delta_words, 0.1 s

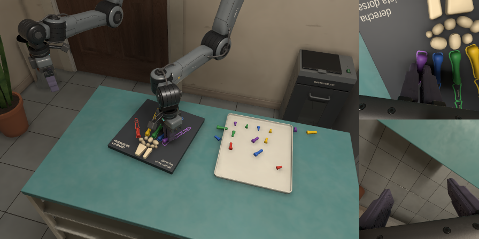R -493 705 897, 0 100 0, 46 0 -89, 94. L -37 847 736, 0 100 0, -64 -1 77, 10. Base. Camera 892, 0 72 70, 100 0 0

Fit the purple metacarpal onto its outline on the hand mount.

R right 0 L down 5 near 1 tipaway 0 close 10
